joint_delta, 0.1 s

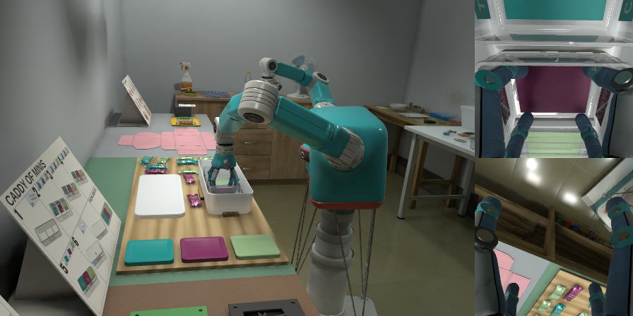R joints 98 110 -66 117 118 -104 -57, 333 -441 993, 1 0 -100, 0 100 0, 126, tips 0 -73 123, 72 0 123, 0 72 123, -72 0 123. L joints 119 56 -111 113 -69 62 131, 433 174 822, 0 0 -100, 46 89 0, 77, tips 0 47 124, 43 0 124, 0 -44 124, -46 0 124. Torso joints 284. Base. Camera 252 1431 1323, 10 -95 -30, -99 -12 5

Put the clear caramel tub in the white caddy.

L502501502499503503498485t500492500i495500500m500507500r510500500 B500500500
